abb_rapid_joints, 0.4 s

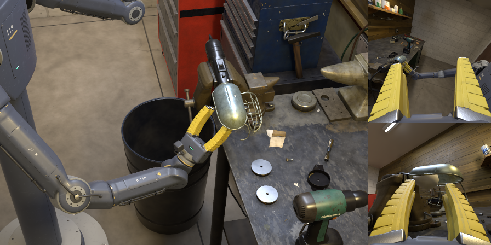R joints 35 16 -53 66 -126 -66 35, 710 -47 118, 54 42 73, 75 -64 -18, 66. L joints 47 32 31 139 -107 113 1, 373 251 467, 41 -91 -7, -82 -40 41, 110. Camera 722 -1293 1279, -7 72 -69, 99 11 2
T_ROB_R: MoveAbsJ [34.9,15.7,-53.1,66.1,-125.8,-66.3,34.8], vmax, fine, tool0;
T_ROB_R: g_MoveTo 66.1;
T_ROB_L: MoveAbsJ [46.7,31.8,30.6,139.4,-107.1,113.3,0.8], vmax, fine, tool0;
T_ROB_L: g_MoveTo 110.1;

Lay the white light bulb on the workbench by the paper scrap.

T_ROB_R: MoveAbsJ [38.7,15.5,-54.8,60.0,-130.3,-73.1,34.0], vmax, fine, tool0;
T_ROB_R: g_MoveTo 65.4;
